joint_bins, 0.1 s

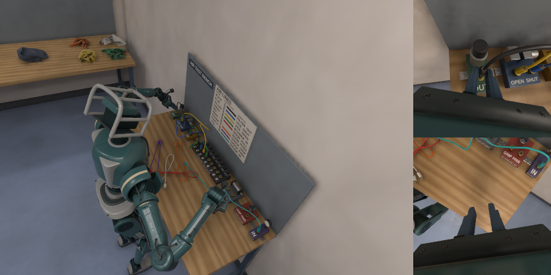R joints 126 102 -99 121 104 -101 -19, 314 -416 287, 21 19 -96, 68 -73 0, 27. L joints 77 66 -100 55 -42 36 122, 592 536 87, 65 -24 -72, -34 -94 1, 15. Torso joints 465. Base. Camera -135 -843 1344, 44 56 -70, 85 -51 13

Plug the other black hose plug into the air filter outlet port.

128 128 128 128 128 128 128 62 128 128 128 128 128 128 128 1 128 128 128 128
